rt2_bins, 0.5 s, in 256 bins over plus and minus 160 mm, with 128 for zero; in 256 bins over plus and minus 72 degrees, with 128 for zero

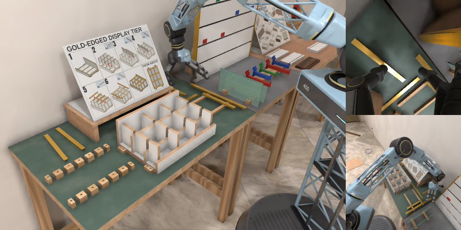R 503 -595 56, -18 3 -98, -98 13 18, 81, tips 0 -54 176, 30 125 156, 0 50 178, -30 124 157. Base. Camera 794 798 768, -15 -82 -55, -99 15 3

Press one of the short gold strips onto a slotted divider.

0 138 132 150 128 128 128 144 128 134 124 128 128 128 128 121 122 128 128 128 128 128 128
